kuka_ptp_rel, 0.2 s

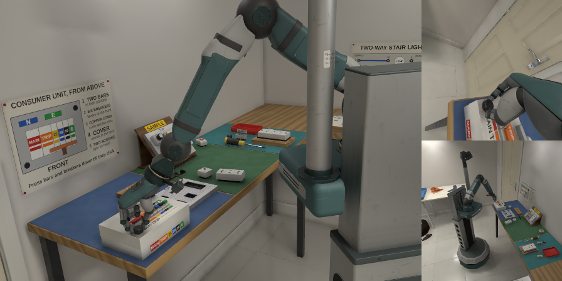R joints -84 43 108 -8 -9, 109 579 80, 9 1 -100, -2 100 1, 5, tips 7 33 123, 16 62 125, 7 45 62. Torso joints 689. Base. Camera -791 501 586, 94 -13 -31, -16 -99 -6

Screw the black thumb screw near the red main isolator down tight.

PTP_REL {A1 0.00, A2 0.22, A3 -0.30, A4 0.30, A5 0.56}
GRIP(0.0)
